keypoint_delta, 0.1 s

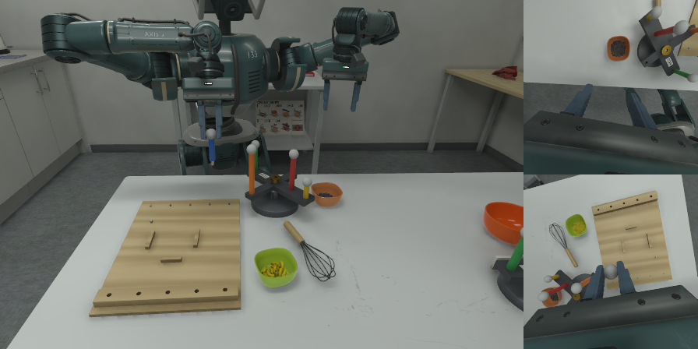R -111 261 672, 4 91 -41, -100 0 -9, 23. L 216 244 849, 0 100 0, -99 0 13, 64. Base. Camera 1265, 1 48 88, 100 -1 0

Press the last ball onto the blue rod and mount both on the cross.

R538492543493500504518500502 L500500500500500500500500500 B500500500
